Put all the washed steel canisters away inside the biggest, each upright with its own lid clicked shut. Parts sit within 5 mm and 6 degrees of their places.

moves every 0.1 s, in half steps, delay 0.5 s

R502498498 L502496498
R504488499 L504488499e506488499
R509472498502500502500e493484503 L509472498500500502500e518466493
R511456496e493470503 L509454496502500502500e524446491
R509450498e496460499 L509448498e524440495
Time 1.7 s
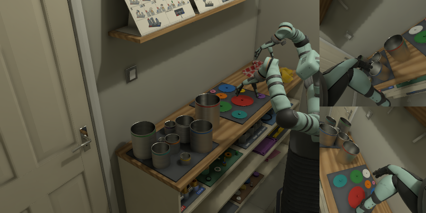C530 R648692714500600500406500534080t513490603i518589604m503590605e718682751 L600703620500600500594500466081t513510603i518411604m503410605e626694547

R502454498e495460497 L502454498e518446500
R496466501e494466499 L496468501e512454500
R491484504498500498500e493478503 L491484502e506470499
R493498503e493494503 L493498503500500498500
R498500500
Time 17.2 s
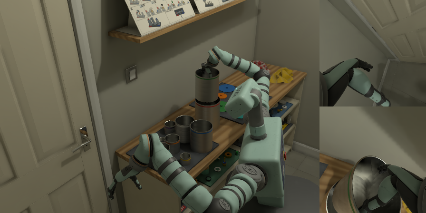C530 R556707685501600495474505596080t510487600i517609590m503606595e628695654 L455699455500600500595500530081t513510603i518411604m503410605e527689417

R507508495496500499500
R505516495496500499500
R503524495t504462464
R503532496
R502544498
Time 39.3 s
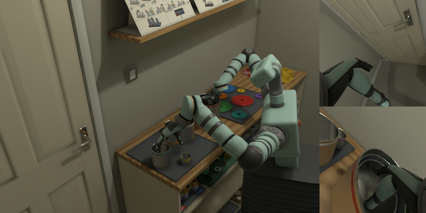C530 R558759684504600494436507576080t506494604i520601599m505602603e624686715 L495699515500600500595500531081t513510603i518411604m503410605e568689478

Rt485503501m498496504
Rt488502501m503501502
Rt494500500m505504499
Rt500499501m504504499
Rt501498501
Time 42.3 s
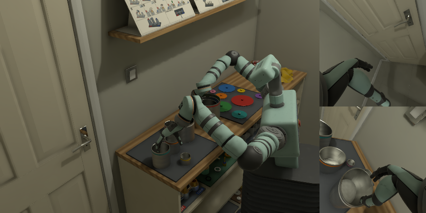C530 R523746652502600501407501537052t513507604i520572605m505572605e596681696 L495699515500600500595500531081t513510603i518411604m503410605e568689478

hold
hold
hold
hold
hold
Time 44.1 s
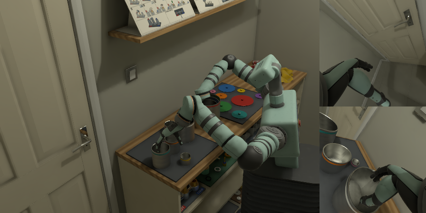C530 R521756651500600500406500534052t513507604i520572605m505572605e591687696 L495699515500600500595500531081t513510603i518411604m503410605e568689478

R504498501
hold
Rt502493500i498507500m498507500
Rt503483500m498519500
Rt503480498i499515498m499522498
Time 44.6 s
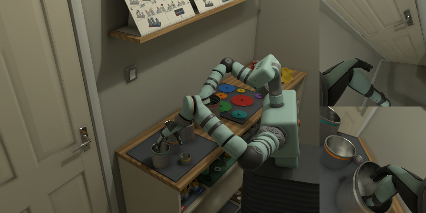C530 R521764651500600500406500534052t513507604i520572605m505572605e589691696 L495699515500600500595500531081t513510603i518411604m503410605e568689478

Rt502481496i500514498m500518498
Rt503474489i500512498m500519496
Rt505473488i500509498m499522494
Rt508473487i500509497m498522493
Rt510473487
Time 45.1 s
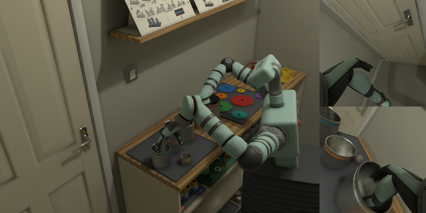C530 R521764651500600500406500534063t514501605i518577605m504578606e589691696 L495699515500600500595500531081t513510603i518411604m503410605e568689478

Rt511473486i501512493m496522492
Rt509471485i502513493m495522492
hold
hold
R502492502t506477491i501508496m499518493
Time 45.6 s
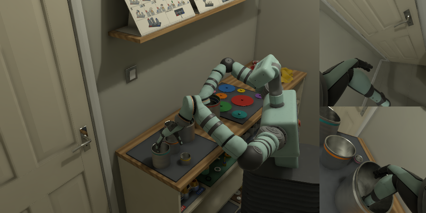C530 R521764651500600500406500534080t515497605i518592603m504587607e589691696 L495699515500600500595500531081t513510603i518411604m503410605e568689478

R502484502t507475489i502512493m498519492
R502470500t508474489i503515491m498520492
R504456501t509473488i503516490m496520492
R504440501t507471487m495521491
R504428501t506469486i501515489m493521490
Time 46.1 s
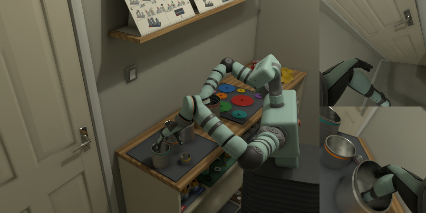C530 R521764651500600500406500534080t522499606i518594602m504589607e589691696 L495699515500600500595500531081t513510603i518411604m503410605e568689478

R507416506
R513408509500504500500
R520400514500506500500
R526396522500508500500
R531396529500510500500
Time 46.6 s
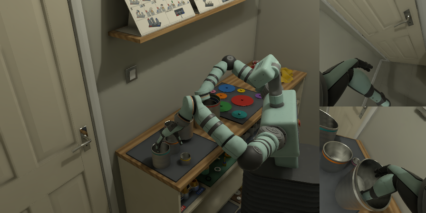C530 R521757651500600500406500534079t527503606i519597601m505592607e592687696 L495699515500600500595500531081t513510603i518411604m503410605e568689478

R536402532500512500500
R548418543500518500500
R562436556500524500500
R572460566500528500500
R577480571502532500500
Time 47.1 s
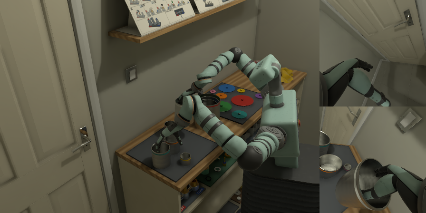C530 R524730654500600500407500538079t528505606i519599600m504595606e601675697 L495699515500600500595500531081t513510603i518411604m503410605e568689478

R577492571502534498500
R574500566500532498500
R561510553500526498500
R545518538500520498500
R528518524500514498500
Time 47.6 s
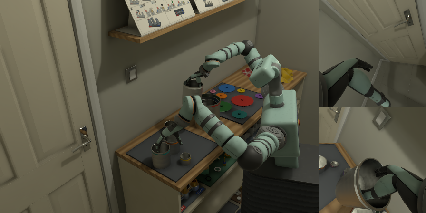C530 R538711667500600499416500554079t528505606i519599600m504595606e618668702 L495699515500600500595500531081t513510603i518411604m503410605e568689478

R516514513502508500500
R507506506502504500500
hold
R504496499
hold
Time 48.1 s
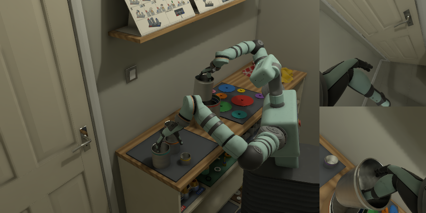C530 R556713683499600499433500574079t528505606i519599600m504595606e633671709 L495699515500600500595500531081t513510603i518411604m503410605e568689478

hold
hold
R504498501500500498500
R508500502501500494500
R512502500502500490500
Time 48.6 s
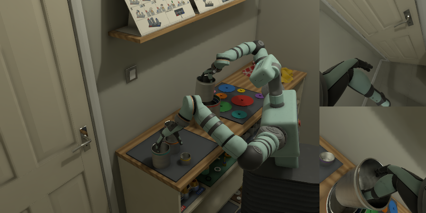C530 R557715684500600500436500577079t528505606i519599600m504595606e635672710 L495699515500600500595500531081t513510603i518411604m503410605e568689478

R513506498502500488500
R511514498502500490500
R506524499
R504540501
R502554500
R502566500
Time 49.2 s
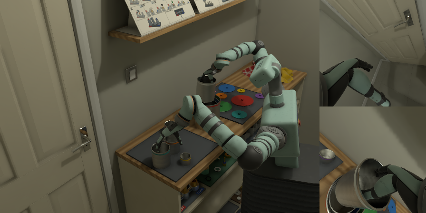C530 R558716685503600501436502577079t528505606i519599600m504595606e634672710 L495699515500600500595500531081t513510603i518411604m503410605e568689478

R504574501e482518507
R504576501e478518506
R502576500
R502576500
R504574501
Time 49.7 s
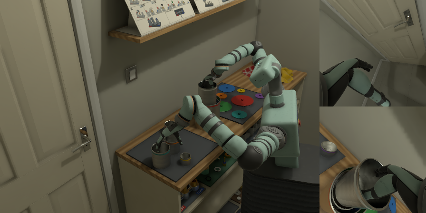C530 R560726684509600502436504577079t528505606i519599600m504595606e632674710 L495699515500600500595500531081t513510603i518411604m503410605e568689478

R504562501
R502550498
R502532498
R502518498
R504506501
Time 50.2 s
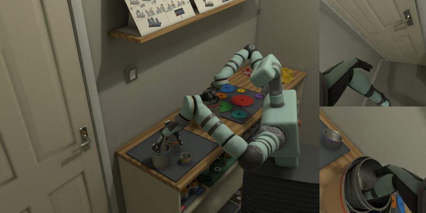C530 R560749685509600502436504577079t528505606i519599599m504595606e625680713 L495699515500600500595500531081t513510603i518411604m503410605e568689478

hold
hold
hold
Rt485501498i500493503m500494499
Rt484503498i499489505
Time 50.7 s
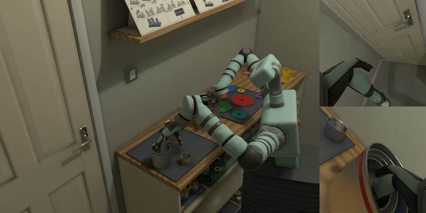C530 R560762684509600502436504577079t528505606i519599599m504595606e620685713 L495699515500600500595500531081t513510603i518411604m503410605e568689478

Rt487503498i499485506
Ri500495502m500497500
R502498500t499501500i500504498m500499500
Ri501510497
hold
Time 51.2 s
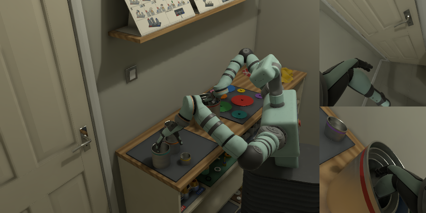C530 R560762685509600502436504577078t521504606i519597601m503592605e620685714 L495699515500600500595500531081t513510603i518411604m503410605e568689478

hold
Ri500503499
hold
hold
R502490500t500505500i501484504m502494500
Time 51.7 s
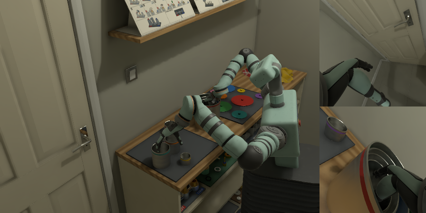C530 R560762685509600502436504577068t513509606i518591603m504588605e620685714 L495699515500600500595500531081t513510603i518411604m503410605e568689478

R502478500t500507500i501482504m502488500
R502460500t500508500i501484503m502488500
R502444500i501487500m500488500
R504424501i501489500m500488500
R504410503i500489500m500488500
